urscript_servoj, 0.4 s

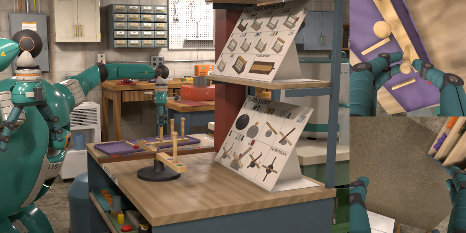R joints 134 129 -74 123 118 -114 -32, 288 -441 238, 0 0 -100, 49 87 -1, 126, tips 0 -75 146, 12 74 147, -12 74 147. L joints 134 119 -106 100 -78 90 -71, 397 542 113, -1 1 -100, 21 -98 -1, 15, tips 0 16 144, 12 -17 145, -12 -16 145. Torso joints 369. Base. Camera 836 -1426 470, -18 97 -16, 98 19 0
servoj([2.3347, 2.2501, -1.2901, 2.1484, 2.0671, -1.9839, -0.5520]) # right
rq_move(0) # right
set_thumb([0.000, -0.075, 0.146]) # right
set_index([0.012, 0.074, 0.147]) # right
set_middle([-0.012, 0.074, 0.147]) # right
servoj([2.3456, 2.0754, -1.8560, 1.7525, -1.3677, 1.5770, -1.2362]) # left
rq_move(224) # left
set_thumb([0.000, 0.016, 0.144]) # left
set_index([0.012, -0.017, 0.145]) # left
set_middle([-0.012, -0.016, 0.145]) # left
set_torso([0.369])
set_base([0.000, 0.000, 0.0000])

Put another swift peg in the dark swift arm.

servoj([2.3085, 2.0749, -1.8852, 1.7671, -1.3728, 1.5074, -1.2365]) # left
rq_move(215) # left
set_thumb([0.000, 0.019, 0.145]) # left
set_index([0.012, -0.018, 0.146]) # left
set_middle([-0.012, -0.019, 0.146]) # left
set_base([0.000, 0.000, 0.0004])
